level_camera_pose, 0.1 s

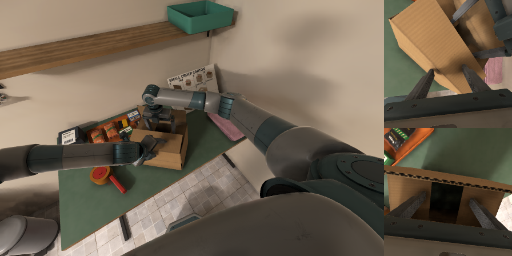R -171 649 486, 0 100 0, 99 0 -14, 127. L -169 630 358, 20 82 53, 60 -54 60, 81. Base. Head -22 52. Camera 1646, 0 79 61, 100 0 0
R457662371500600500599500486127 L458657340520582553560446560081 B500500500 E500500

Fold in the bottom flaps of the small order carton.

R457663371500600500599500486128 L459661339520582554559446560080
